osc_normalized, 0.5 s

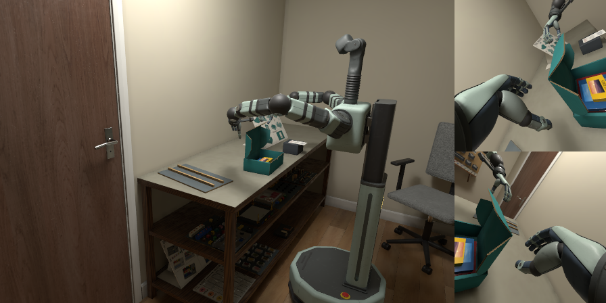R 578 -184 1026, 5 46 -89, 64 66 39, 32, tips 12 17 104, 17 61 105, 4 62 105, -11 62 102. L 586 171 1018, 0 -39 -92, -59 74 -31, 71, tips 13 3 105, 18 -81 105, 3 -81 105, -11 -81 102. Base. Camera -178 1650 1413, 47 -83 -29, -87 -50 2

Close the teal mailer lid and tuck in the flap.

[0.057, -0.010, -0.026, -0.115, 0.000, 0.135, -0.66, -0.001, -0.106, 0.000, 0.000, 0.105, 0.001, 0.000, 0.105, 0.001, 0.000, 0.104, 0.001, -0.001, 0.002, 0.001, 0.000, 0.000, 0.000, -0.77, 0.000, 0.000, 0.000, 0.000, 0.000, 0.000, 0.000, 0.000, 0.000, 0.000, 0.000, 0.000, 0.000, 0.000, 0.000]
